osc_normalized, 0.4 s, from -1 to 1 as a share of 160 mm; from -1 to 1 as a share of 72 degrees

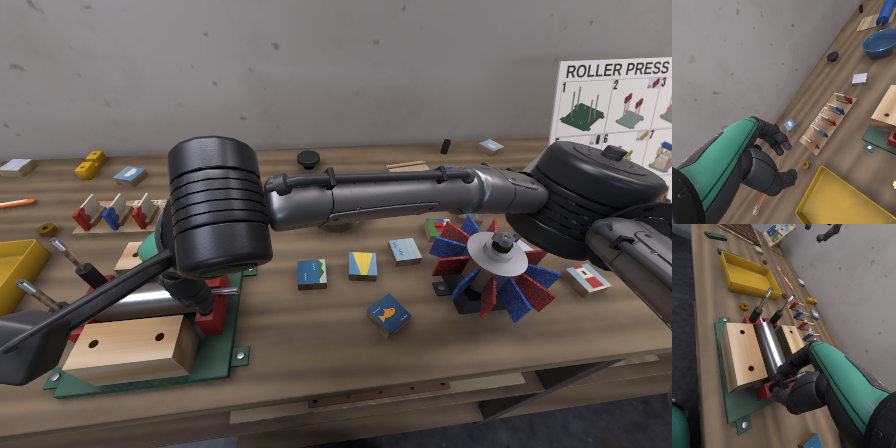R 348 128 90, 0 2 -100, 70 71 2, 8, tips 15 34 124, 24 55 126, 6 58 125, -10 43 56, -22 42 51. L 497 448 243, -1 0 -100, -90 43 1, 28, tips 15 -26 124, 24 -68 125, 6 -69 126, -10 -40 66, -21 -39 60. Base. Head -7 36. Camera 162 -11 392, 69 -10 -71, -12 -99 2

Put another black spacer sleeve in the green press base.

[0.000, 0.000, 0.000, 0.000, 0.000, 0.000, 0.76, -0.012, -0.131, 0.044, 0.012, 0.087, 0.028, 0.002, 0.058, 0.022, 0.000, 0.000, 0.000, 0.000, 0.000, 0.000, 0.000, 0.000, 0.000, 0.000, 0.000, 0.000, 0.40, 0.000, 0.000, 0.000, 0.000, 0.000, 0.000, 0.000, 0.000, 0.000, 0.000, 0.000, 0.000, 0.000, 0.000, 0.000, 0.000, 0.000, 0.000, 0.000, 0.000]
